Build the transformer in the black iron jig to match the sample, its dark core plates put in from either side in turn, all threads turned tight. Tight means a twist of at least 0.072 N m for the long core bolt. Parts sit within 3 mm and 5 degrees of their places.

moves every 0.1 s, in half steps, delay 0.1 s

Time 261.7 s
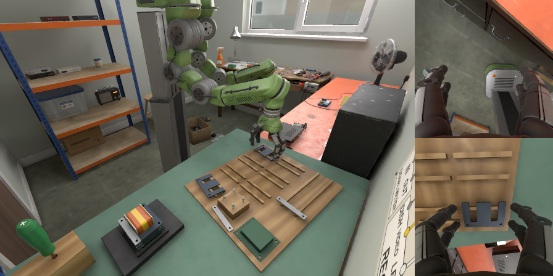C533 R556622414500600500440500580097t518443647i518556647m482556647r482444647e493574456 L590636559500600500479500402126t518574647i518426647m482426647r482574647e514587564

R496530504t500498500
R498518502
R498508502
hold
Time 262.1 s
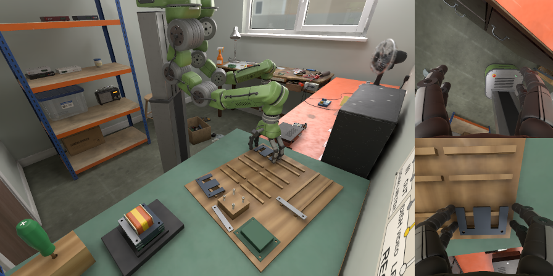C533 R555627414500600500440500580102t518441647i518559646m482559647r482441646e492576457 L590636559500600500479500402126t518574647i518426647m482426647r482574647e514587564

hold
hold
Rt500507500i500495500m500496500r500506500
hold
Ri500494500m500496500r500506500
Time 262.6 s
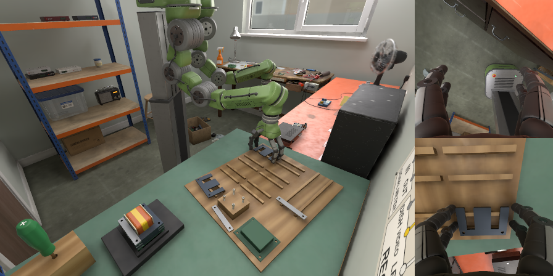C533 R555627414500600500440500580096t518444647i518556646m482557647r482443646e492577457 L590636559500600500479500402126t518574647i518426647m482426647r482574647e514587564

Rt500497500i500499500m500496500r500501500
Rm500496500
Rt500499500i500496500m500498500r500504500
Rt500505501i500490501m500493501r500511501
Rt500509501i500485501m500487501r500516501
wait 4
R494486497500504500500
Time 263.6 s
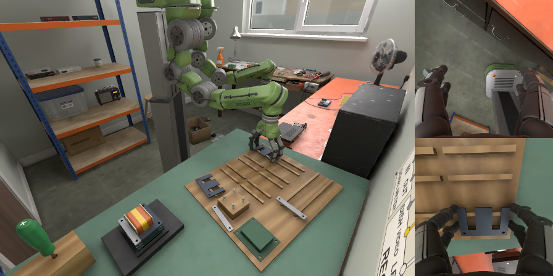C533 R555627414500600500440500580092t518446647i518553647m482553647r482446646e492577457 L590636559500600500479500402126t518574647i518426647m482426647r482574647e514587564

R489466491500508500500
R466460473500524500500
R435468446500548500500
R410476428500564500500
